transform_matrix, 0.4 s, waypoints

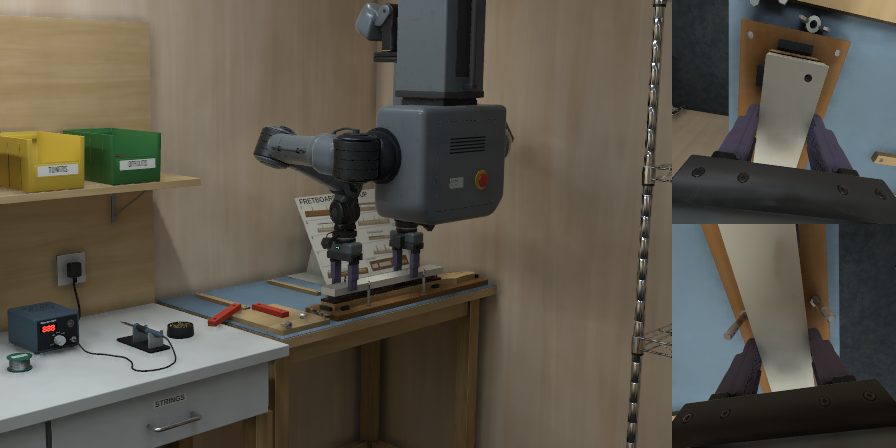R 381 -333 980, 0 0 -100, -100 0 0, 54. L 382 -73 980, -1 0 -100, 100 0 -1, 54. Base. Camera -1492 1838 1588, 70 -70 -16, -71 -71 1
right matrix: -0.003 -1.000 -0.001 0.381 -1.000 0.003 0.000 -0.333 0.000 0.001 -1.000 0.980; gripper: 0.054
left matrix: 0.003 1.000 -0.009 0.382 1.000 -0.003 -0.005 -0.073 -0.005 -0.009 -1.000 0.980; gripper: 0.054
base: 0.000 0.000 0.000

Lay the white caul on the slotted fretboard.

right matrix: -0.003 -1.000 0.001 0.382 -1.000 0.003 0.001 -0.333 -0.001 -0.001 -1.000 0.978; gripper: 0.044
left matrix: 0.004 1.000 -0.007 0.382 1.000 -0.004 -0.006 -0.073 -0.006 -0.007 -1.000 0.977; gripper: 0.044
